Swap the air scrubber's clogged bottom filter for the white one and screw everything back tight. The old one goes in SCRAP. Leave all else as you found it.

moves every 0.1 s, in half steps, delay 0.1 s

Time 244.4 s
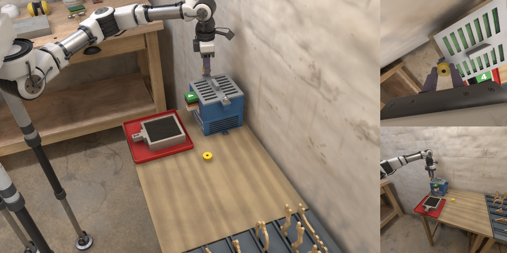C540 R508673531500600500503500400030e420629550

hold
R500500500500500500500
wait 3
R500500500500496500510
R499502499500484500500
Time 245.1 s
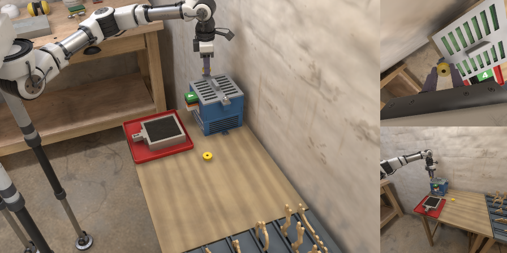C540 R508673531500600500504500400031e420629550

R499502499499446501500
R500500500499408501500e501494499
R501498501500390500500
R500498500500388500500
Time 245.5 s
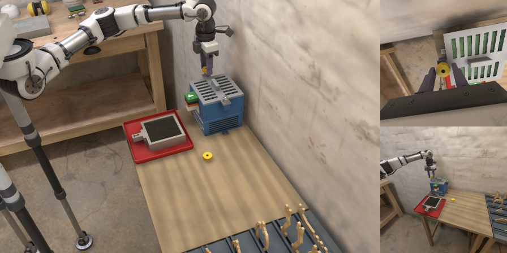C540 R508673531500600500556500417040e420628550

R499502501500386500500e499496501
R500502500500386500500
R500500500500386500500e497488500
R500500500499386501500
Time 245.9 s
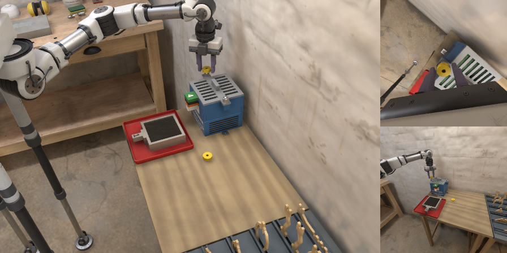C540 R507673531501600500599499485040e419627550

R500498500499386501500
R500500500500386500500e500494500
R500500500500386500500
R500500500500394500482e497490500
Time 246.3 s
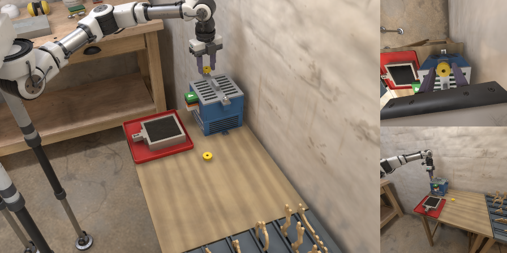C540 R507673531501600500577500563040e419626550

R500500500500436500500
R500500500500490500500
R500500500500548500500
R500500500500590500500e500502500
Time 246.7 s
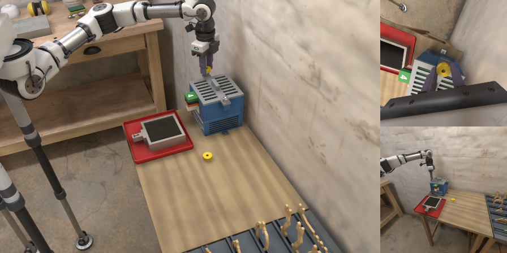C540 R507673531501600500568500573031e419626550

R500500500500610500500
R500500500500614500500
R500500500500614500500e504506499
R499500499500614500500
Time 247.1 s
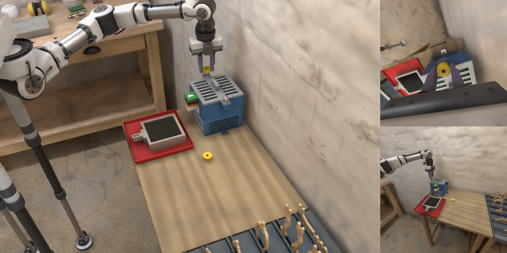C540 R508673532500600500600500501030e419627550

R499500499500614500500e500504500
R499500499500614500500
R499500499499614499500e499502501
R499500499499614499500
